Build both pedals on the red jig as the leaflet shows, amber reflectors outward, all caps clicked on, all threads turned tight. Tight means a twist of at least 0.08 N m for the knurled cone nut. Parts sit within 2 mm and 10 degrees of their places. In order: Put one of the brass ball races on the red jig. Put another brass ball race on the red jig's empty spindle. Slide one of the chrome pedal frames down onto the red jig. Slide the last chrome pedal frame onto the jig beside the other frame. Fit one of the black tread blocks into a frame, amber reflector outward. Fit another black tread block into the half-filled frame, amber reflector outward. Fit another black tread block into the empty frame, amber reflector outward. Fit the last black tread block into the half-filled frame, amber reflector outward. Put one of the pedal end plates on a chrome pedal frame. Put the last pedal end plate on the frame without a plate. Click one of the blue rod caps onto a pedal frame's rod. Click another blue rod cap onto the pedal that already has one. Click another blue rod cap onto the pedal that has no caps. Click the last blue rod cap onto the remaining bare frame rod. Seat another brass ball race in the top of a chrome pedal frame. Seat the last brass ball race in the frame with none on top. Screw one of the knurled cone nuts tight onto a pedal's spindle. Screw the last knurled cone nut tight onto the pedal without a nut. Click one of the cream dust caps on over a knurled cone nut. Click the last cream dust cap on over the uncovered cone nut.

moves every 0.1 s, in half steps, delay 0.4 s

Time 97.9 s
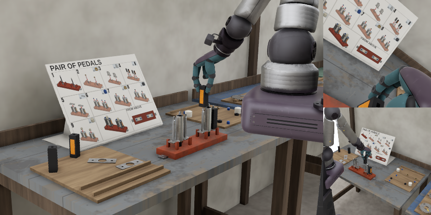C514 R534570593498600500431499573017t515529625i524561626m506562625r490542556l478541551e596447543

R501508498e493504508
R500508500e499504510
Re500504506
hold
hold
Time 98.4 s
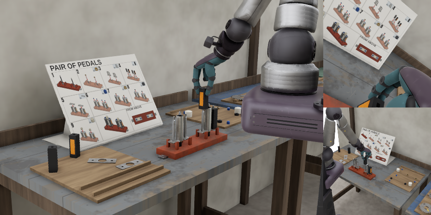C514 R534572593498600499433499574017t515529625i524561626m506562625r490542556l478541551e596447546

hold
R501502498
R501506498
R501512498
R500516500
R500524500
R500536500
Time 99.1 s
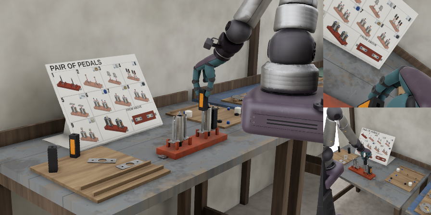C514 R534573593498600499433499574017t515529625i524561626m506562625r490542556l478541551e595448547

R502550499e511538576
R502562499e513550591
R502562499e511554589
R500554500e507550575
R500540500e505540554
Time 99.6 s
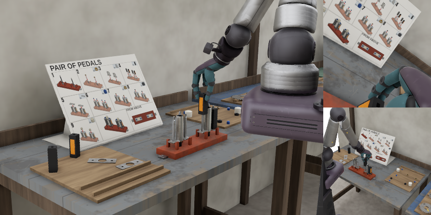C514 R534576593498600499433499574017t515529625i524561626m506562625r490542556l478541551e596450553

R501528498e503530538
R501520498e503520526
R501512498e501514517
Re500508508
hold
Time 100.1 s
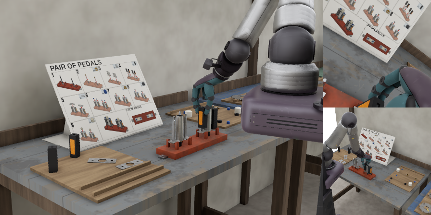C514 R534589593498600499433499574017t515529625i524560626m506562625r490542556l478541551e598460570

hold
Rt501508498i499495498m500497499
R500498500t500499500i500499500m500499500
R500496500t500498500i500502500m500502500
R500492500t500496500i500504500m500505500
R501488498t500491499i500514499m500511499r500499502l500499501
